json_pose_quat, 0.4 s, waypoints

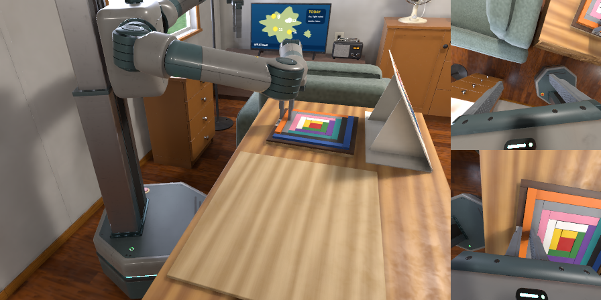R 582 -38 40, 0 0 -100, 90 -44 0, 21. L 433 361 293, 0 0 -100, 0 -100 0, 128. Base. Camera 275 -1203 595, 5 86 -51, 100 -7 -3
{"right": {"position": [0.582, -0.038, 0.040], "rotation": [0.001, -0.848, -0.529, 0.002], "gripper": 0.021}, "left": {"position": [0.433, 0.361, 0.293], "rotation": [0.000, 1.000, 0.000, -0.001], "gripper": 0.128}, "base": [0.000, 0.000, 0.000]}

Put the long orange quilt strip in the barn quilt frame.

{"right": {"position": [0.581, -0.038, 0.041], "rotation": [0.000, -0.848, -0.529, 0.003], "gripper": 0.036}, "left": {"rotation": [-0.001, 1.000, 0.000, 0.000]}}
